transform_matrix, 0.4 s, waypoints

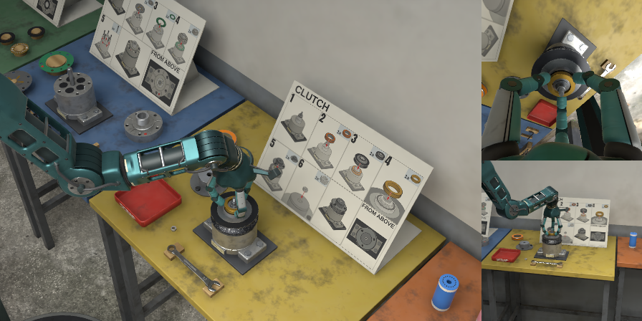R 569 43 963, 0 0 -100, -77 -64 0, 42, tips 0 -30 152, 25 15 152, -25 15 153. Camera 442 -976 2177, 10 69 -72, 99 -14 0
matrix: 0.643 -0.766 0.000 0.569 -0.766 -0.643 -0.003 0.043 0.002 0.002 -1.000 0.963; gripper: 0.042; thumb: 0.000 -0.030 0.152; index: 0.025 0.015 0.152; middle: -0.025 0.015 0.153

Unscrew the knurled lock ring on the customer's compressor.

matrix: 1.000 0.028 -0.004 0.570 0.028 -1.000 0.001 0.043 -0.004 -0.001 -1.000 0.964; gripper: 0.025; thumb: 0.000 -0.012 0.146; index: 0.006 0.004 0.143; middle: -0.003 0.002 0.142
